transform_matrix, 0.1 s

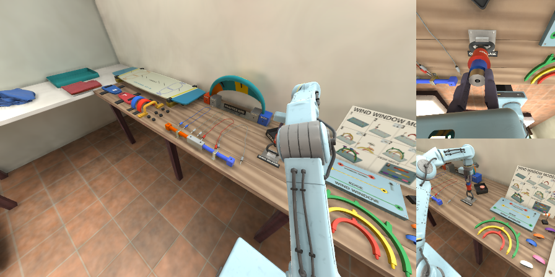R 648 240 1014, 0 1 -100, 22 -97 -1, 26. Base. Camera 6 234 1460, 58 44 -69, 60 -80 0
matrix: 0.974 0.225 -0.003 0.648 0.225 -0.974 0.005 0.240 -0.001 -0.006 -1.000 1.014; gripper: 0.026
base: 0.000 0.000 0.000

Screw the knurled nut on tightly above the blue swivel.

matrix: 0.998 0.062 -0.009 0.644 0.062 -0.998 0.001 0.240 -0.009 -0.001 -1.000 1.014; gripper: 0.000
